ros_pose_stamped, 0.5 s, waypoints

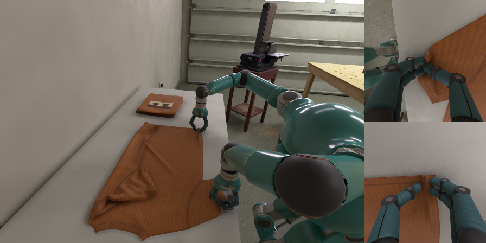R 509 -327 18, 1 0 -100, -100 0 -1, 17, tips 0 -17 145, 12 18 146, -12 16 146. L 384 180 14, 1 1 -100, 100 0 1, 0, tips 0 4 139, 12 -8 143, -12 -6 142. Base. Camera 488 673 622, 10 -87 -49, -99 -14 4
right_pose: {position: {x: 0.5090, y: -0.3268, z: 0.0177}, orientation: {x: -0.707, y: 0.707, z: -0.003, w: 0.004}}
right_gripper: {position: 0.0170}
right_thumb: {thumb_x: 0.0000, thumb_y: -0.0171, thumb_z: 0.1453}
right_index: {index_x: 0.0115, index_y: 0.0177, index_z: 0.1462}
right_middle: {middle_x: -0.0115, middle_y: 0.0164, middle_z: 0.1464}
left_pose: {position: {x: 0.3845, y: 0.1803, z: 0.0137}, orientation: {x: -0.707, y: -0.708, z: -0.005, w: 0.000}}
left_gripper: {position: 0.0000}
left_thumb: {thumb_x: 0.0000, thumb_y: 0.0042, thumb_z: 0.1389}
left_index: {index_x: 0.0115, index_y: -0.0079, index_z: 0.1427}
left_middle: {middle_x: -0.0115, middle_y: -0.0064, middle_z: 0.1423}
base: {forward: 0.0000, left: 0.0000, turn_left: 0.000}

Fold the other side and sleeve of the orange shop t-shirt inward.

right_pose: {position: {x: 0.5152, y: -0.3268, z: 0.0147}, orientation: {x: -0.707, y: 0.707, z: -0.003, w: 0.002}}
right_gripper: {position: 0.0023}
right_thumb: {thumb_x: 0.0000, thumb_y: -0.0093, thumb_z: 0.1452}
right_index: {index_x: 0.0115, index_y: 0.0104, index_z: 0.1461}
right_middle: {middle_x: -0.0115, middle_y: 0.0075, middle_z: 0.1465}
left_pose: {position: {x: 0.3917, y: 0.1798, z: 0.0109}, orientation: {x: -0.707, y: -0.707, z: -0.005, w: 0.000}}
left_thumb: {thumb_x: 0.0000, thumb_y: -0.0100, thumb_z: 0.1324}
left_index: {index_x: 0.0115, index_y: 0.0065, index_z: 0.1370}
left_middle: {middle_x: -0.0115, middle_y: 0.0069, middle_z: 0.1373}
